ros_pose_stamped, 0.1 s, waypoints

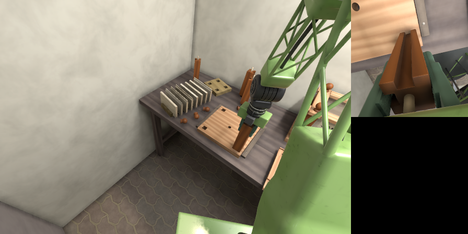R 526 -24 157, 1 0 -100, -55 -84 0, 41. Base. Camera 19 208 723, 69 12 -71, 17 -99 0
pose: {position: {x: 0.5263, y: -0.0238, z: 0.1570}, orientation: {x: -0.958, y: 0.286, z: -0.005, w: 0.000}}
gripper: {position: 0.0408}
base: {forward: 0.0000, left: 0.0000, turn_left: 0.000}

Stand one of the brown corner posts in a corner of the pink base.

pose: {position: {x: 0.5263, y: -0.0238, z: 0.1395}, orientation: {x: -0.958, y: 0.285, z: -0.002, w: 0.000}}
gripper: {position: 0.0265}
base: {forward: 0.0000, left: 0.0000, turn_left: -0.001}
